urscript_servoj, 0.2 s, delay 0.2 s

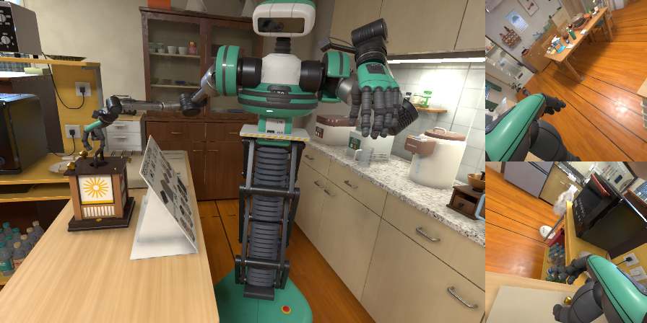R joints -47 35 67 88 29 -66 48, 49 -784 1004, -1 0 -100, -6 -100 0, 43, tips 15 18 124, 24 76 125, 7 76 125, -10 40 66, -22 39 59. L joints 61 33 -35 103 41 -103 37, 535 167 1268, 0 0 -100, -100 0 0, 96, tips 15 12 123, 21 -106 124, 4 -106 125, -13 -107 122, -28 -104 102. Torso joints 436. Base. Camera 1145 -35 1367, -95 -8 -32, -10 99 6
servoj([-0.8206, 0.6026, 1.1656, 1.5400, 0.5059, -1.1603, 0.8319]) # right
rq_move(142) # right
set_thumb([0.015, 0.018, 0.124]) # right
set_index([0.024, 0.076, 0.125]) # right
set_middle([0.007, 0.076, 0.125]) # right
set_ring([-0.010, 0.040, 0.066]) # right
set_little([-0.022, 0.039, 0.059]) # right
servoj([1.0701, 0.5698, -0.6130, 1.7950, 0.7154, -1.7946, 0.6535]) # left
rq_move(0) # left
set_thumb([0.015, 0.012, 0.123]) # left
set_index([0.021, -0.106, 0.124]) # left
set_middle([0.004, -0.106, 0.125]) # left
set_ring([-0.013, -0.107, 0.122]) # left
set_little([-0.028, -0.104, 0.102]) # left
set_torso([0.436])
set_base([0.000, 0.000, 0.0000])

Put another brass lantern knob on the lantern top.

servoj([-0.8148, 0.6039, 1.1804, 1.1941, 0.6722, -0.8492, 0.5019]) # right
set_little([-0.021, 0.039, 0.059]) # right
servoj([1.0705, 0.5693, -0.6138, 1.7942, 0.7147, -1.7945, 0.6534]) # left
set_base([0.000, 0.000, 0.0001])
